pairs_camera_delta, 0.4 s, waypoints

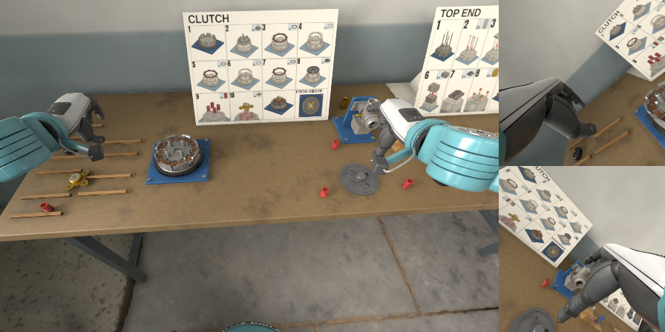R 272 -74 511, 4 20 98, 1 -98 20, 72, tips 15 -12 123, 15 106 124, 7 43 74. L -337 -89 523, -8 19 98, 12 98 -18, 25, tips 15 -19 125, 15 -74 125, 6 -44 74. Base. Camera 1302, 0 -61 -79

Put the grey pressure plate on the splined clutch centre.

R: position x=+0 y=+0 z=+0 grip=+1 thumb thumb_x=-1 thumb_y=+0 thumb_z=+0 index index_x=+0 index_y=-1 index_z=+0 middle middle_x=+0 middle_y=+0 middle_z=+0 | L: position x=+0 y=+0 z=+0 grip=+1 thumb thumb_x=+0 thumb_y=+0 thumb_z=+0 index index_x=+0 index_y=+0 index_z=+0 middle middle_x=+0 middle_y=+0 middle_z=+0 | base forward=-33 left=-112 turn_left=-0.2
